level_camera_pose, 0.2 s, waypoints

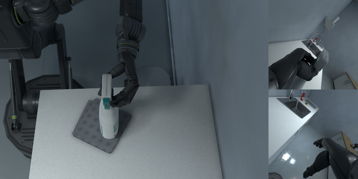R -542 677 404, 0 100 0, 2 0 -100, 96, tips 15 -12 123, 21 106 124, 4 106 125, -13 107 122, -28 104 102. L -95 773 395, -69 16 -70, -71 0 70, 19, tips 15 -27 124, 20 -60 125, 4 -62 125, -13 -66 122, -28 -61 109. Camera 1031, -3 88 47, 100 3 0
R364669351500600500502500400096t500500500i500500500m500500500r500500500l500500500 L476693349431516430429500570019t500500500i500500500m500500500r500500500l500500500

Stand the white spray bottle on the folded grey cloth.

L468695352426516435434500575004t502468488i500516494m500511495r500506498l501502500
